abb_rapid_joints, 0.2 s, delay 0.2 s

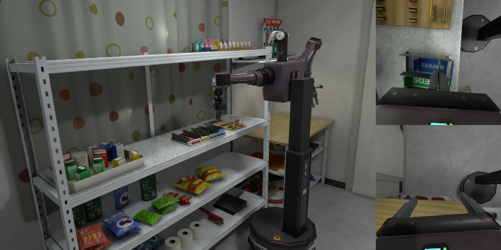R joints 9 136 -75 119 -37 14 78, 72 -590 127, -28 -9 -95, -20 98 -4, 110. L joints 105 82 -112 126 -74 -3 43, 384 305 136, 12 -11 -99, -99 0 -12, 3. Torso joints 942. Base. Camera -1055 1798 633, 74 -62 -26, -65 -76 -5
T_ROB_R: MoveAbsJ [8.6,135.6,-75.4,118.6,-37.1,13.7,78.3], vmax, fine, tool0;
T_ROB_R: g_MoveTo 110.0;
T_ROB_L: MoveAbsJ [104.9,81.9,-111.7,125.8,-73.7,-2.7,42.7], vmax, fine, tool0;
T_ROB_L: g_MoveTo 2.7;
Set_torso [942.2];
Set_base [0.0,0.0,0.0];

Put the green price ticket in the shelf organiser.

T_ROB_R: MoveAbsJ [8.5,135.6,-75.1,118.5,-37.2,13.7,78.5], vmax, fine, tool0;
T_ROB_L: MoveAbsJ [103.5,96.8,-109.3,124.1,-78.2,-4.9,26.3], vmax, fine, tool0;
T_ROB_L: g_MoveTo 0.0;
